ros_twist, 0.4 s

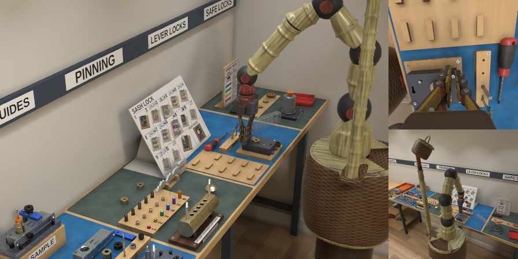R 444 92 65, 0 0 -100, 100 -2 0, 7. Base. Camera -401 2091 1137, 43 -79 -43, -88 -48 0

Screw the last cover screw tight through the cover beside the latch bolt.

twist: {linear: {x: 0.012, y: -0.008, z: 0.000}, angular: {x: 0.00, y: 0.01, z: -2.20}}
gripper: {position: 0.000}
cmd_vel: {linear: {x: 0.000, y: 0.000}, angular: {z: 0.000}}
